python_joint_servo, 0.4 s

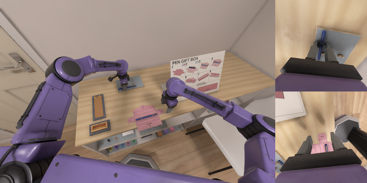R joints 70 41 100 105 -69 -111 -16, 473 -127 832, 0 0 -100, -90 -43 0, 62. L joints 107 13 32 62 -25 -66 -22, 623 187 803, 0 0 -100, 91 41 0, 28. Torso joints 703. Base. Head 8 52. Camera 125 10 1412, 61 9 -79, 14 -99 0
right.servo_j([1.225, 0.712, 1.746, 1.839, -1.208, -1.931, -0.283])
right.gripper.move(0.062)
left.servo_j([1.863, 0.220, 0.566, 1.079, -0.428, -1.157, -0.385])
left.gripper.move(0.028)
torso.move(0.703)
base.move(0.000, 0.000, 0.000)
head.move(0.139, 0.907)

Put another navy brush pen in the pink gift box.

left.servo_j([1.861, 0.219, 0.566, 1.076, -0.427, -1.158, -0.386])
left.gripper.move(0.016)
